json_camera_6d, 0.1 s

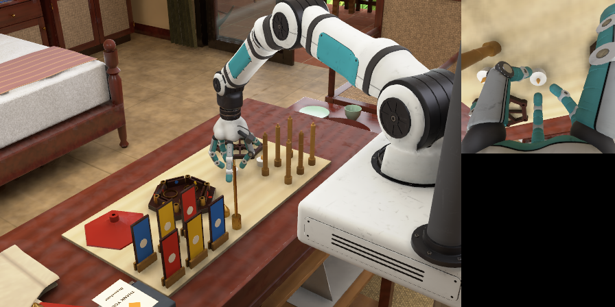R 5 26 1650, 4 88 48, -93 -15 35, 45, tips 0 -30 146, 113 -37 129, 18 25 146, -18 25 146, -113 -37 129. Base. Camera 875, -4 -87 -49
{"arm": {"position": [0.005, 0.026, 1.650], "rotation": [-0.377, 0.458, -0.805, -0.925, -0.152, 0.347], "gripper": 0.045, "thumb": [0.000, -0.030, 0.146], "index": [0.113, -0.037, 0.129], "middle": [0.018, 0.025, 0.146], "ring": [-0.018, 0.025, 0.146], "little": [-0.113, -0.037, 0.129]}, "base": [0.000, 0.000, 0.000]}

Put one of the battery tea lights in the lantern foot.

{"arm": {"position": [0.006, 0.039, 1.658], "rotation": [-0.377, 0.459, -0.804, -0.925, -0.154, 0.346], "gripper": 0.045, "thumb": [0.000, -0.030, 0.146], "index": [0.112, -0.037, 0.130], "middle": [0.018, 0.025, 0.146], "ring": [-0.018, 0.025, 0.146], "little": [-0.112, -0.037, 0.130]}, "base": [0.000, 0.000, 0.000]}
